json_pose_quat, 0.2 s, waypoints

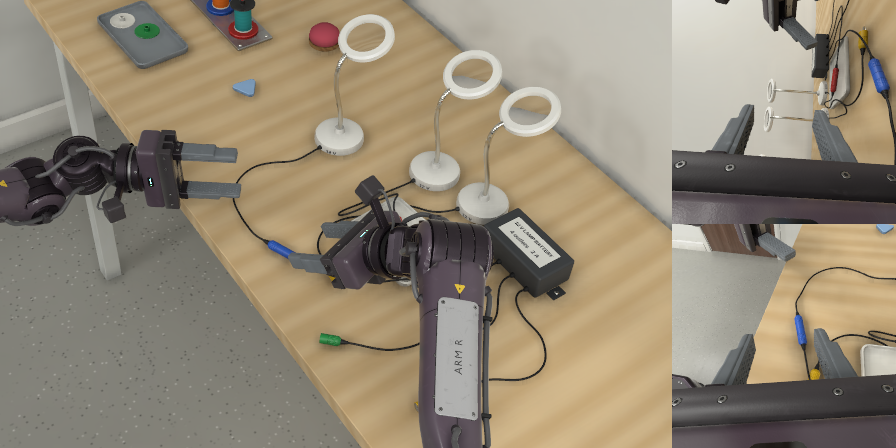R 651 -156 96, 25 80 -54, 96 -29 1, 60. L 704 -8 126, 29 -96 4, 4 -3 -100, 60. Camera -186 -461 1106, 64 21 -74, 36 -93 4
{"right": {"position": [0.651, -0.156, 0.096], "rotation": [0.283, -0.705, -0.524, -0.386], "gripper": 0.060}, "left": {"position": [0.704, -0.008, 0.126], "rotation": [0.117, -0.090, 0.688, -0.711], "gripper": 0.060}}

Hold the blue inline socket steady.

{"right": {"position": [0.640, -0.165, 0.108], "rotation": [0.284, -0.704, -0.525, -0.384]}, "left": {"position": [0.704, -0.008, 0.125], "rotation": [0.117, -0.089, 0.688, -0.711]}}
